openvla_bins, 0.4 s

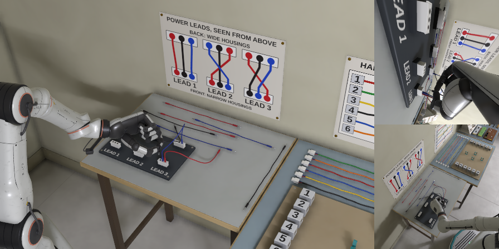R -91 86 1729, 82 56 -12, 49 -57 66, 0, tips 25 55 154, 27 75 156, 9 64 89, -14 61 79, -31 60 72. Base. Camera 2030, -6 -77 -64

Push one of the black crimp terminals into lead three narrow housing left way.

128 128 128 129 129 127 0 128 128 128 128 128 128 128 128 128 128 128 128 128 128 128 128 128 128
